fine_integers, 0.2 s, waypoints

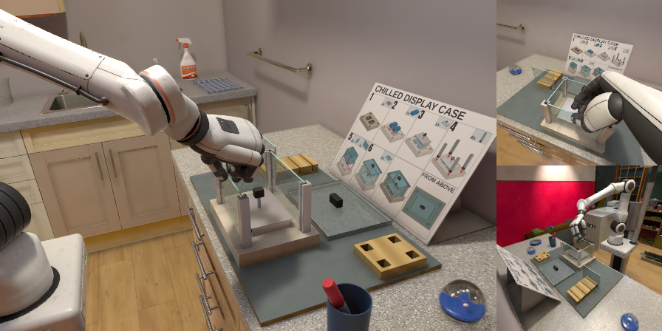R 530 -47 1083, 5 46 -88, 100 0 6, 5, tips 22 53 176, 34 80 177, 9 79 178, -14 61 80, -31 59 72. Base. Camera 333 -742 1430, 29 86 -42, 94 -35 -6
52952,-4653,108283,-19571,-19892,-5428,511,2185,5293,17614,3404,7997,17719,894,7871,17779,-1430,6111,7959,-3134,5949,7204,0,0,0

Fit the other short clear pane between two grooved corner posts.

53772,-3578,111267,-19560,-19907,-5428,1279,2197,4905,17603,3401,8334,17791,888,8411,17759,-1427,5777,8696,-3078,5675,7838,-10,-3,-1
